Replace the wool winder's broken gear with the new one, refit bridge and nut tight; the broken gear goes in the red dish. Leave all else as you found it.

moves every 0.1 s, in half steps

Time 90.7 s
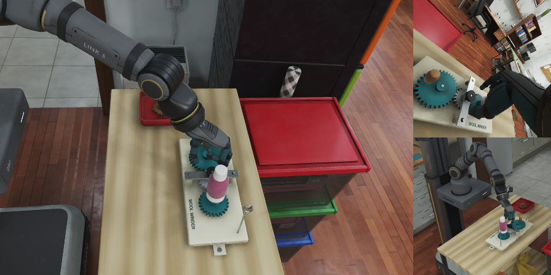C549 R519644358498599490598500479032t511509604i513570606m506536559e423584391

R414428506510466500500t502494500m500500504
R397434506513460501500
R394444505513458501500
R410458507513464501500
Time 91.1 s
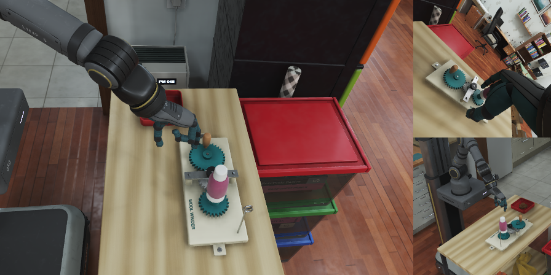C549 R501633360500600497600500503036t513506604i513573606m506536562e405570383

R433472505510474500500
R463486504506486501500
hold
hold
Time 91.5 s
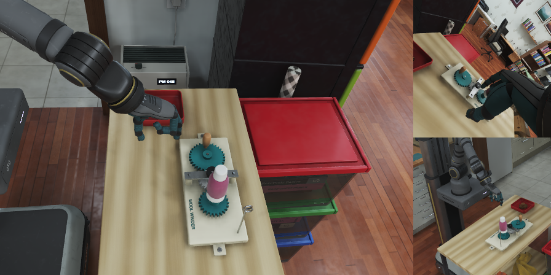C549 R495630360501600500599499512036t513506604i513573606m506536562e397566380

hold
hold
hold
hold
